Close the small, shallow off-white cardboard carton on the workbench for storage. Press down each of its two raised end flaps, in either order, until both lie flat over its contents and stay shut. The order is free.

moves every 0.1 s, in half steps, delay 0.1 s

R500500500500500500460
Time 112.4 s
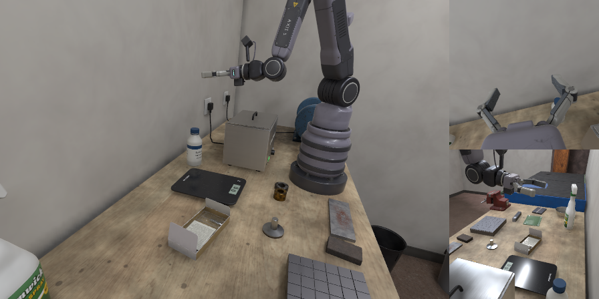C523 R492513438408515535535501594092

R499506494502498495460
R498514486504494485460
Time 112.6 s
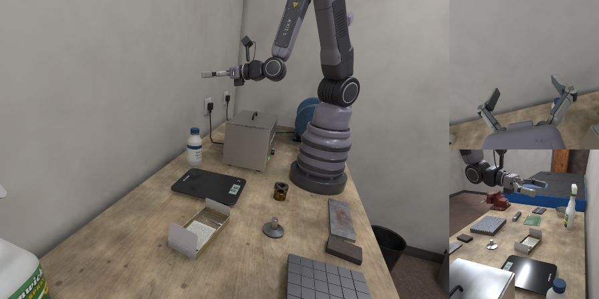C523 R492513438408515535535501594092

R498522475505492476460
R498530466507488471460
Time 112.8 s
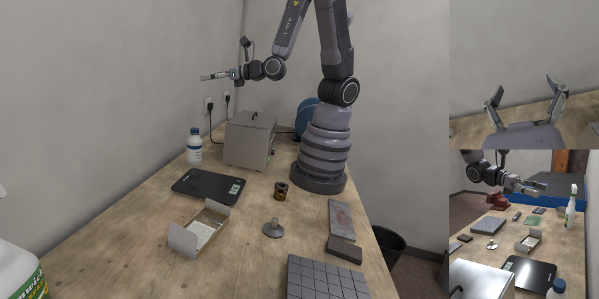C523 R492514437408519533534497594080

R500532461510486467460
R503532462509484466460
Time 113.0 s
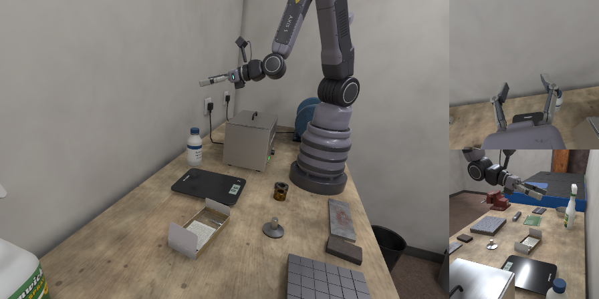C523 R492518432409530529527490596057

R505532461507482466460
R506532463508482468460
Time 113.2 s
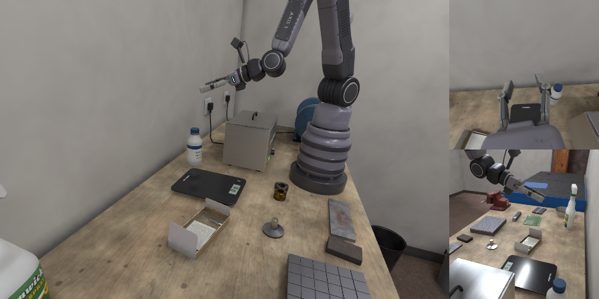C523 R492522428412541525520484597039

R506534465508480468466
R506534465507480466500
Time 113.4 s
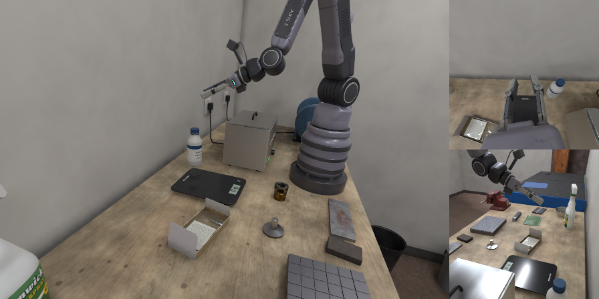C523 R493524425415548522514480597025

R507536466507480466500
R508536468508478468500
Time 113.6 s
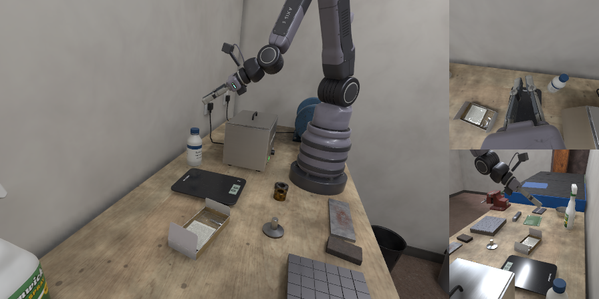C523 R494529420421560516501476597003

R509538470506478469500
R509540470504478470500
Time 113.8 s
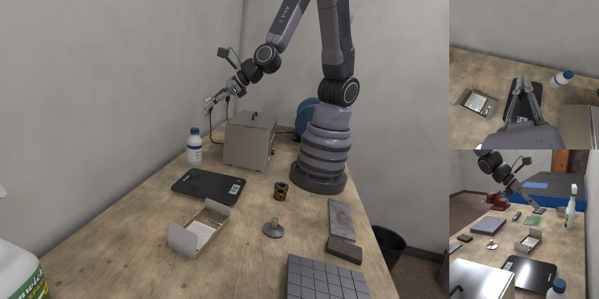C523 R495533416428568511490473596000

R507544471503476471500
R507546471503474471500
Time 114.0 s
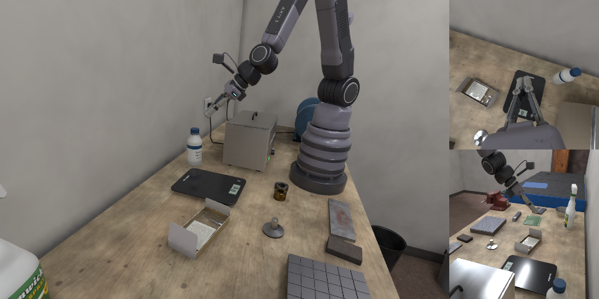C523 R496537413435576506479474594000

R510548472501474471500
R509552470499474472500
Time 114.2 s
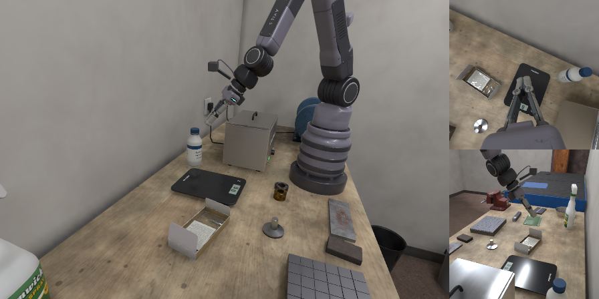C523 R496541411441581502470475592000

R510556472497472473500
R511558471496470476500
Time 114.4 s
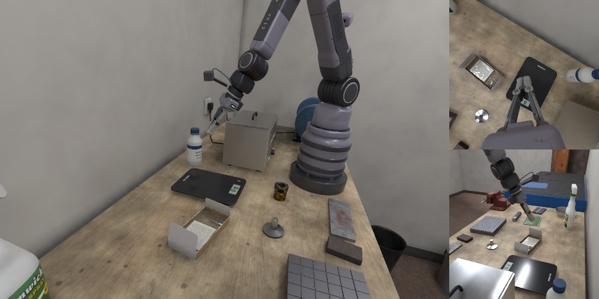C523 R497548407452587495456481588000

R514558472493470479500
R516556476494472481500
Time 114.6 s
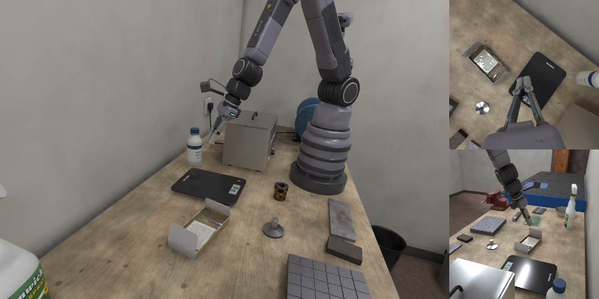C523 R499554403460591489445486583000

R516556478494474485500
R519564474492472486500
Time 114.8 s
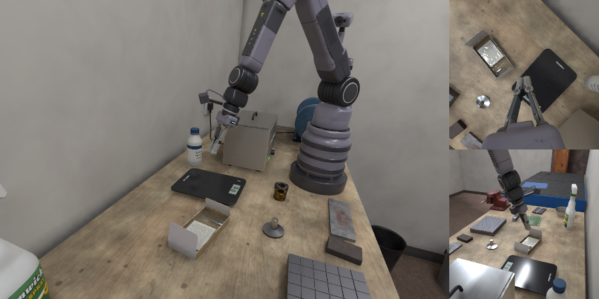C523 R500560401468593483437492577000

R525574472490468487500
R528578475487466490500
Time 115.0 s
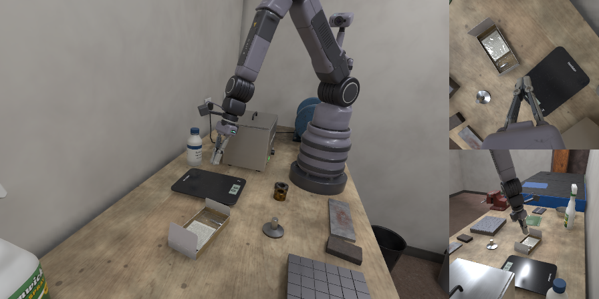C523 R502567398475594477428498570000

R529578477488466492500
R527566482491472495500
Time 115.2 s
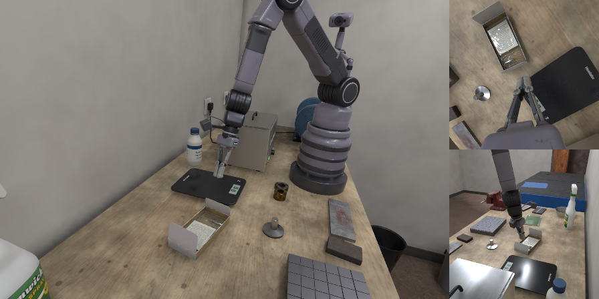C523 R505576395481594470420503560000

R520548487493480499500
R511526495496490500500
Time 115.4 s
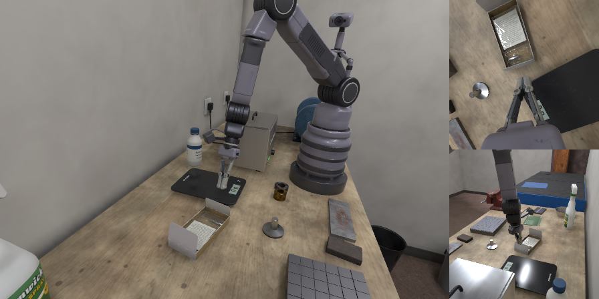C523 R508583393485593466415506552000

hold
hold
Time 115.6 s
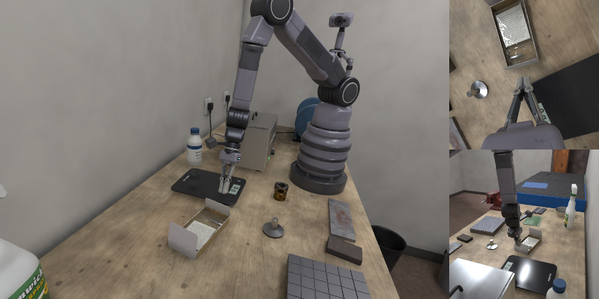C523 R509585393486592464414506550000

hold
R498514490
R495530483500498500500
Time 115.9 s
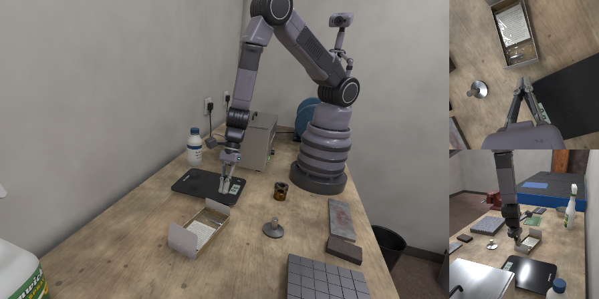C523 R509585393486592464414507550000

R490534478
R486528473
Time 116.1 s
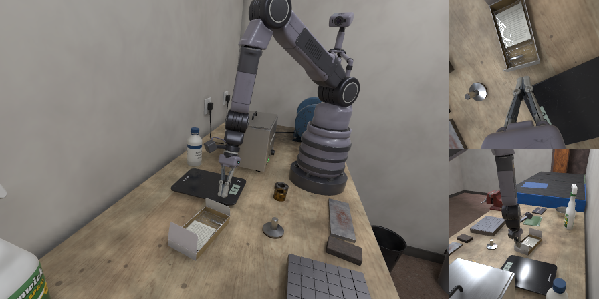C523 R508587392486592464414507550000

R485520471
R484510472
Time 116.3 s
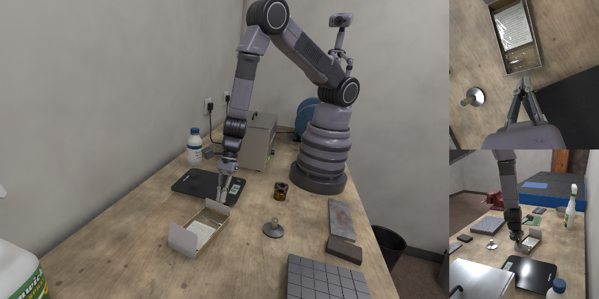C523 R507591388487592464413507549000

R483506470
R484508472
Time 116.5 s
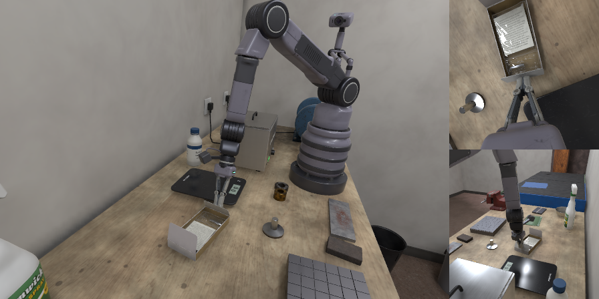C523 R505592385487592464413507549000

R488512481
R493514490
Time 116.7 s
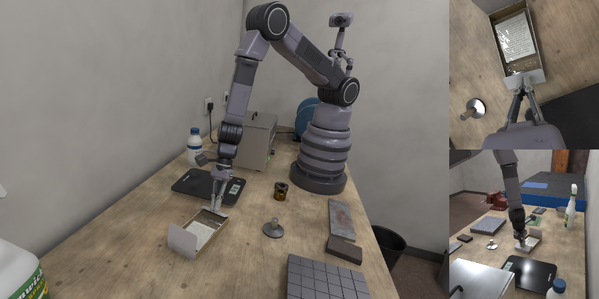C523 R503593382487592464413507549000

R498514496
R499514498
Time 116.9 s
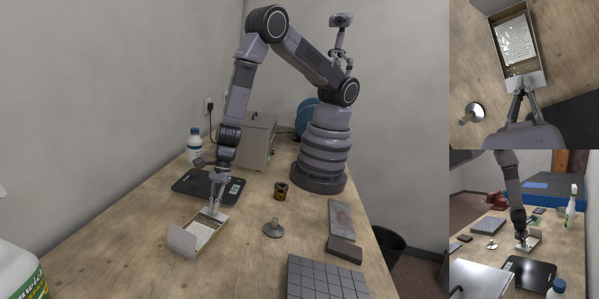C523 R503594381487592464413507549000

hold
hold
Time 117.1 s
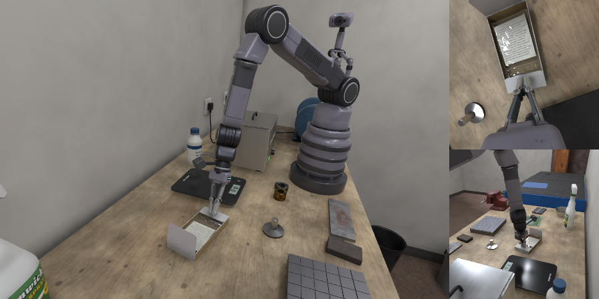C523 R503594381487592464413507549000

R496496491498500501500
R489476481
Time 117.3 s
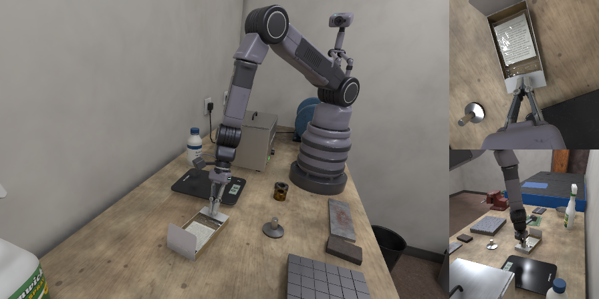C523 R503594381487592464413507549000

R477460462496500502500
R466452447494500502500
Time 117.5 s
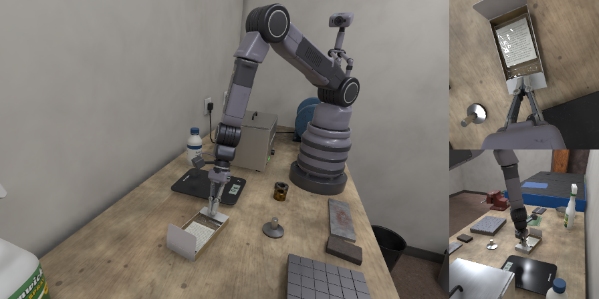C523 R502592379487592463413507549000

R458456433494500502500
R454460424494500502500
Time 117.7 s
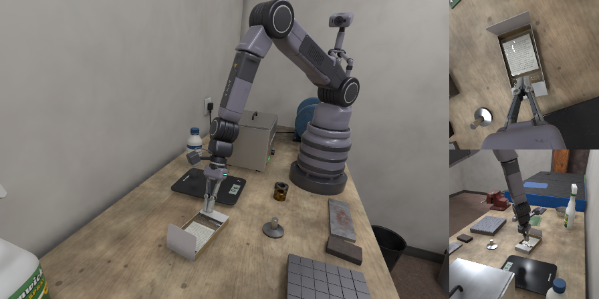C523 R499587374486591462413507549000

R457468425496502502500
R459478431496502500500
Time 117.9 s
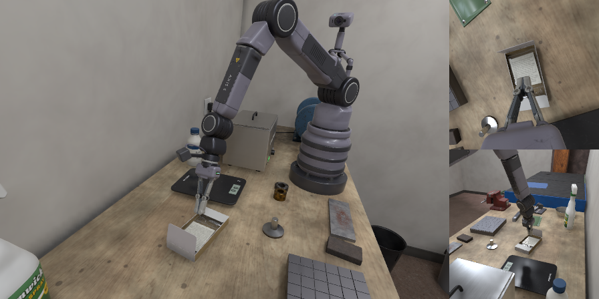C523 R494583366485590460413507548000

R463492440496502500500
R469506448
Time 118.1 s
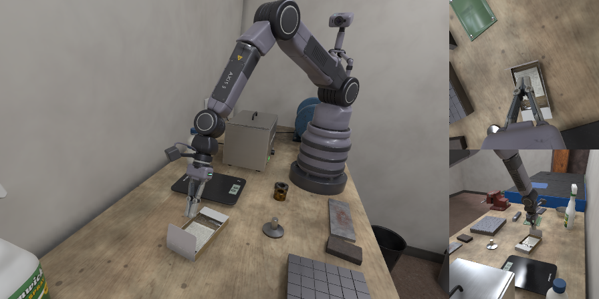C523 R491580360485590459413508549000

R480520465498500501500
R490530482
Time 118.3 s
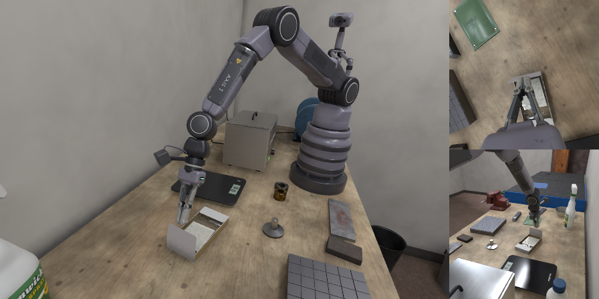C523 R486580352485589458413509549000

R501530502
R508526514
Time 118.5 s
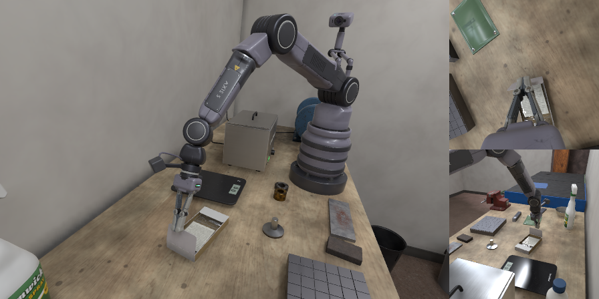C523 R485583350485589457413509549000

R515520524
R516520528
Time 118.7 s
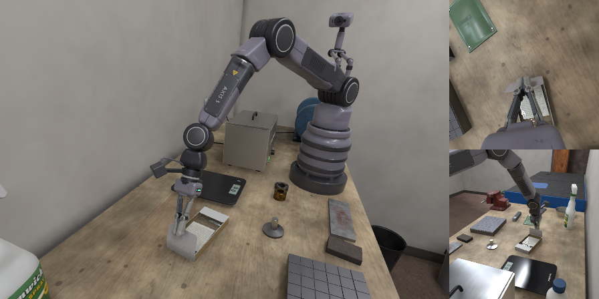C523 R486586351485589457413509549000

R513522525
R511526519
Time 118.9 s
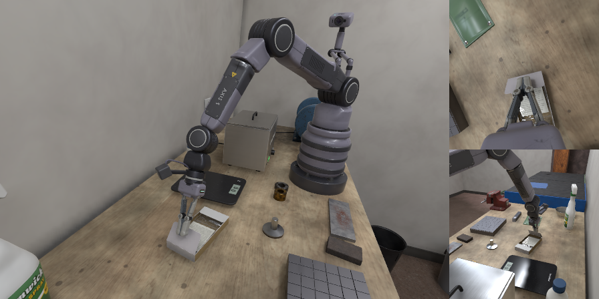C523 R488588354485589457413509549000

R507522512
R504518505
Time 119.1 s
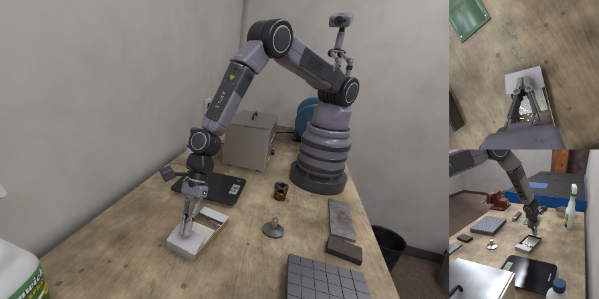C523 R489591356485589457413509549000

R501514502
R501510502
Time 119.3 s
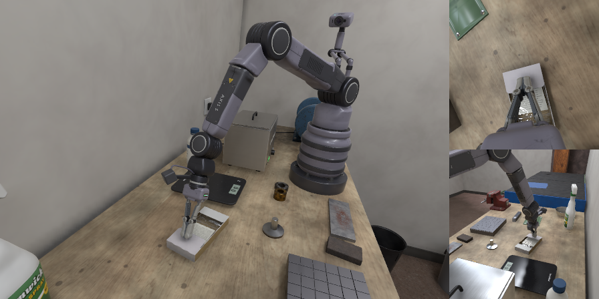C523 R489593357485589457413509549000

hold
hold
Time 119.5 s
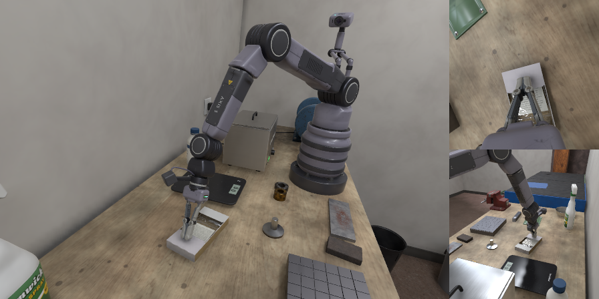C523 R489594357485589457413509549000

hold
R503486503
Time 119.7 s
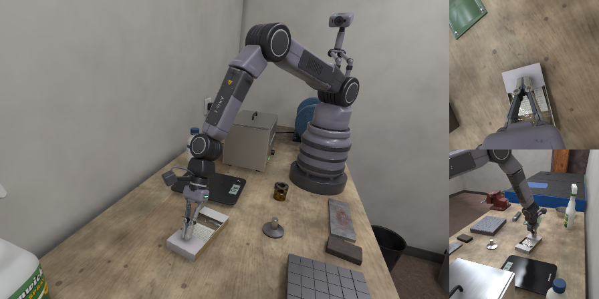C523 R489594357485589457413509549000

R508466508500500500540
R514442512500500500540
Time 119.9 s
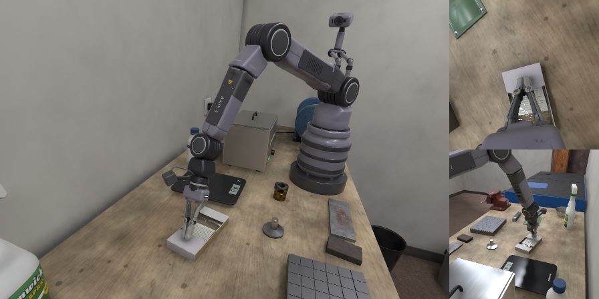C523 R489593357485589457413509549000

R523430518500500500540
R533426527500500500540
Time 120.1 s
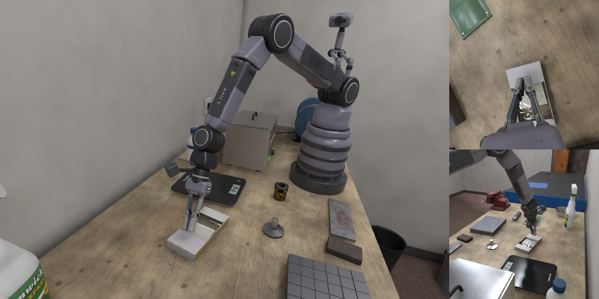C523 R491587359485589457413509549005

R540428533500500500540
R544434536502500499540
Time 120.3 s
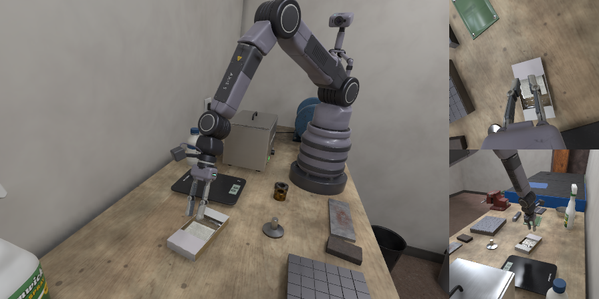C523 R493581361484589457413509549017

R543442534502500499540
R536454528500500500540
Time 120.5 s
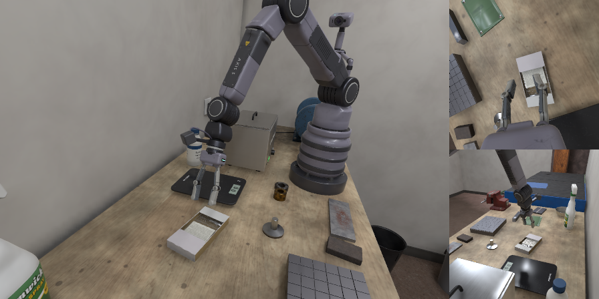C523 R499572365484589457413508549039

R527466521499500498540
R514484512499500498535
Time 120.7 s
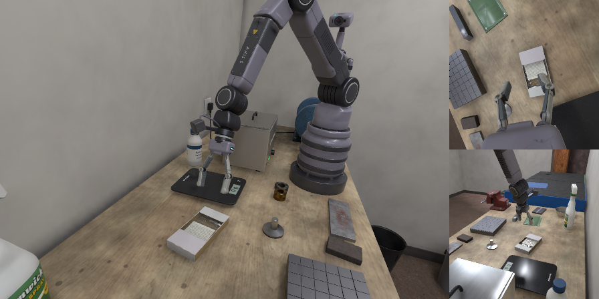C523 R503567368484589457413508549057

R504494505500500500500
hold
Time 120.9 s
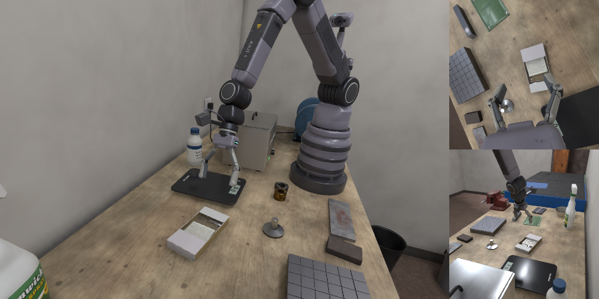C523 R504564370485589457413509549074

hold
hold
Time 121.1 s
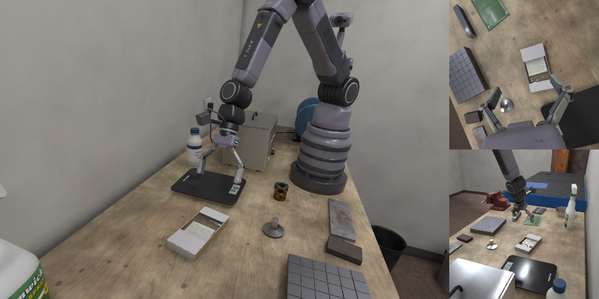C523 R505564370484589457413508549091

hold
hold
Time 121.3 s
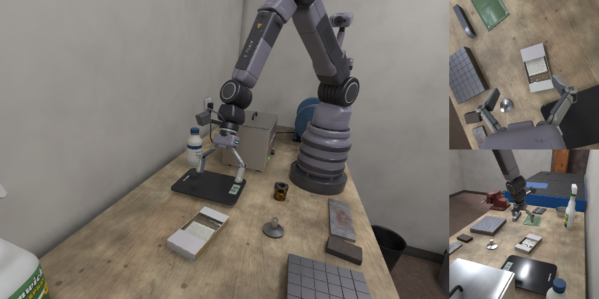C523 R505564370485589457413509549092

hold
hold
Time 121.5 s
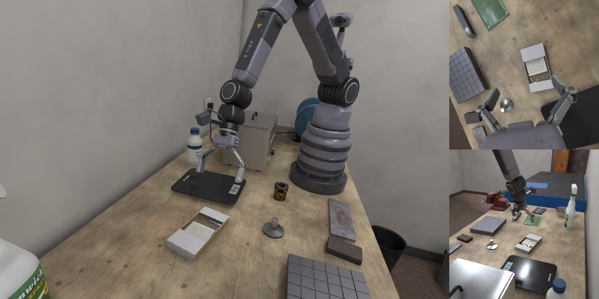C523 R505564370485589457413509549092

hold
hold
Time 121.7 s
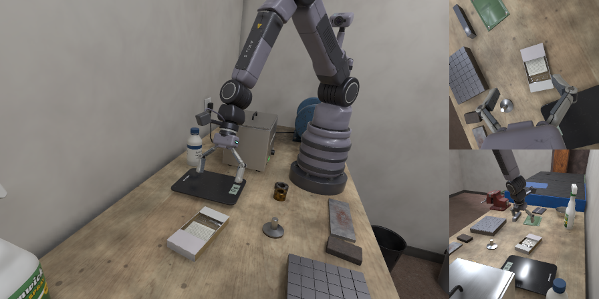C523 R504564370485589457413509549092

hold
hold
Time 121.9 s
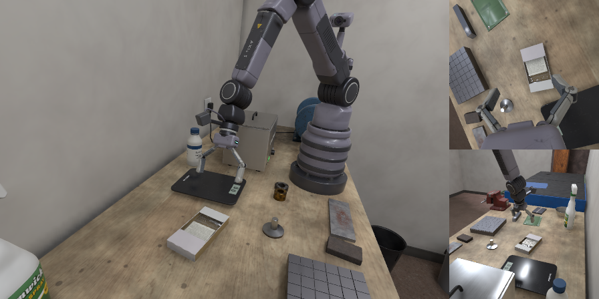C523 R504564370485589457413509549092

done
